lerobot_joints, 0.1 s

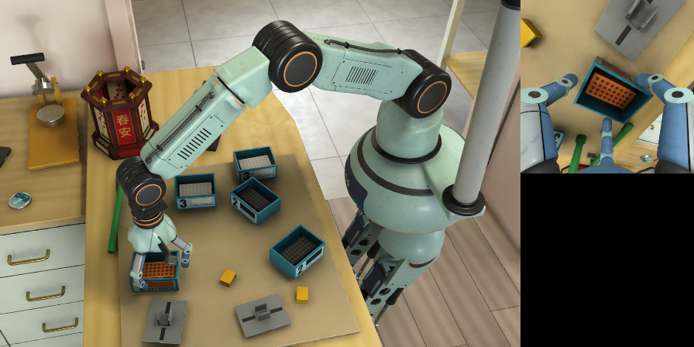R joints -18 53 69 -2 55 27, 596 196 63, -1 -1 -100, 99 -14 0, 95, tips 0 -56 147, 48 28 147, -48 28 147. Torso joints 316. Base. Camera 524 940 1046, -14 -70 -70, -98 19 1
{"j1.pos": -18.1, "j2.pos": 52.7, "j3.pos": 68.6, "j4.pos": -2.1, "j5.pos": 54.7, "j6.pos": 27.2, "grip.pos": 67, "thumb_x.pos": 0.0, "thumb_y.pos": -55.6, "thumb_z.pos": 146.8, "index_x.pos": 48.4, "index_y.pos": 27.6, "index_z.pos": 146.7, "middle_x.pos": -48.4, "middle_y.pos": 27.6, "middle_z.pos": 146.6, "t1.pos": 315.7, "forward.pos": 0.0, "left.pos": 0.0, "turn_left.pos": 0.0}

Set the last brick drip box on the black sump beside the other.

{"j1.pos": -18.1, "j2.pos": 53.7, "j3.pos": 68.7, "j4.pos": -2.1, "j5.pos": 53.6, "j6.pos": 27.2, "grip.pos": 67, "thumb_x.pos": 0.0, "thumb_y.pos": -55.6, "thumb_z.pos": 146.8, "index_x.pos": 48.8, "index_y.pos": 27.7, "index_z.pos": 146.7, "middle_x.pos": -48.8, "middle_y.pos": 27.7, "middle_z.pos": 146.6, "t1.pos": 315.7, "forward.pos": 0.0, "left.pos": -0.1, "turn_left.pos": 0.0}
